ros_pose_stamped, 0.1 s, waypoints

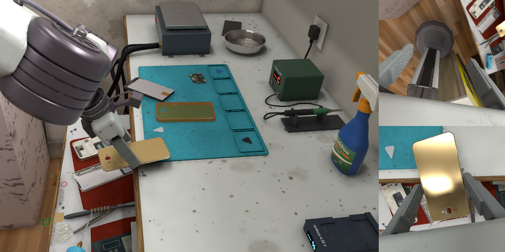R 417 -384 107, 36 -24 -90, -55 -84 0, 77. L 307 -32 447, 0 0 -100, 0 -100 0, 104. Camera -53 -856 676, 66 45 -60, 59 -81 5
right_pose: {position: {x: 0.4171, y: -0.3842, z: 0.1070}, orientation: {x: 0.934, y: -0.279, z: 0.212, w: 0.063}}
right_gripper: {position: 0.0773}
left_pose: {position: {x: 0.3075, y: -0.0320, z: 0.4472}, orientation: {x: -1.000, y: 0.000, z: 0.002, w: 0.001}}
left_gripper: {position: 0.1040}

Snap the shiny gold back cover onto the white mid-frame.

right_pose: {position: {x: 0.3977, y: -0.3339, z: 0.1069}, orientation: {x: 0.947, y: -0.234, z: 0.214, w: 0.052}}
right_gripper: {position: 0.0726}
left_pose: {position: {x: 0.3078, y: -0.0322, z: 0.4471}, orientation: {x: -1.000, y: 0.000, z: 0.001, w: 0.001}}
